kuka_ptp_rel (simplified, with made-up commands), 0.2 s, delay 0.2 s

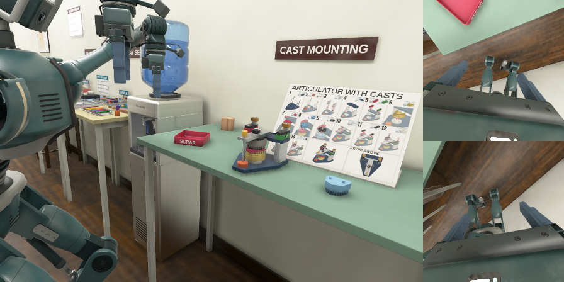R joints 151 43 -109 112 -42 98 -115, 311 -166 289, 0 0 -100, 0 -100 0, 110. L joints 127 40 -99 106 -59 97 -114, 388 152 225, 0 0 -100, 0 -100 0, 110. Torso joints 302. Base. Camera 366 -755 313, 23 93 -28, 97 -23 4

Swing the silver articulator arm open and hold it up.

R: PTP_REL {A1 0.15, A2 -0.09, A3 0.10, A4 0.09, A5 0.13, A6 -0.01, A7 0.19}
L: PTP_REL {A1 0.11, A2 0.23, A3 0.06, A4 0.26, A5 0.04, A6 0.00, A7 0.07}
SET_base({forward 28.9, left -11.8, turn_left 1.55})
